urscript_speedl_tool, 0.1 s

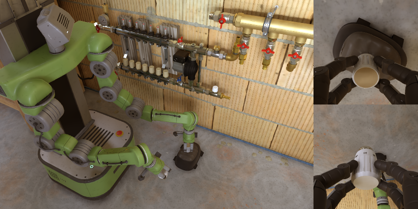R -43 1063 706, 28 90 32, -75 0 67, 25, tips 19 -19 145, 18 22 146, -18 24 146, -18 -24 146. L 116 1286 1003, 0 100 0, 11 0 99, 23, tips 20 19 145, 18 -19 145, -18 -12 144, -18 12 144. Camera 1399, -4 68 74, 100 6 0

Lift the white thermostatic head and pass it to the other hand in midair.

speedl(in_tool([0.066, -0.013, -0.073, -0.06, 0.03, -0.17]), a=5) # right
rq_move(236) # right
set_thumb([0.000, 0.000, 0.000]) # right
set_index([0.000, 0.000, 0.000]) # right
set_middle([0.000, 0.000, 0.000]) # right
set_ring([0.000, 0.000, 0.000]) # right
speedl(in_tool([-0.007, -0.001, 0.041, 0.00, 0.00, 0.00]), a=5) # left
rq_move(239) # left
set_thumb([0.000, 0.000, 0.000]) # left
set_index([0.000, 0.000, 0.000]) # left
set_middle([0.000, 0.000, 0.000]) # left
set_ring([0.000, 0.000, 0.000]) # left
